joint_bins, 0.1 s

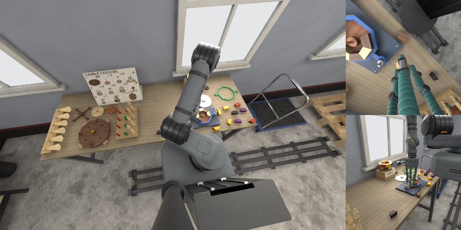R joints -49 84 51 142 2 -15 65, 348 -8 125, 0 1 -100, -100 9 0, 38. Torso joints 904. Base. Camera 2 159 938, 46 -7 -89, -16 -99 0

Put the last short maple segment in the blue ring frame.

143 129 129 122 127 133 107 57 128 128 128 128
